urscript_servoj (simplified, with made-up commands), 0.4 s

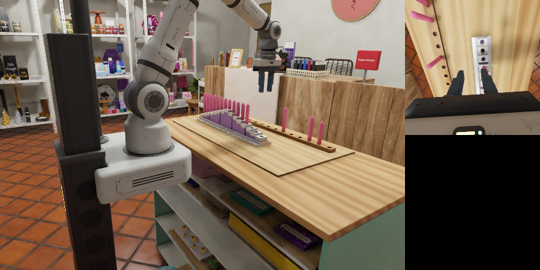R joints -3 22 98 0 60 -86, 583 29 231, 0 0 -100, -100 1 0, 34. Torso joints 536. Base. Camera -245 -820 409, 50 81 -31, 85 -52 1
servoj([-0.0543, 0.3777, 1.7069, 0.0028, 1.0550, -1.5084])
rq_move(176)
set_torso([0.536])
set_base([0.000, 0.000, 0.0000])

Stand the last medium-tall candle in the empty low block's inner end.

servoj([0.0921, 0.5430, 1.4826, 0.0033, 1.1144, -1.6558])
set_base([0.000, 0.000, -0.0001])
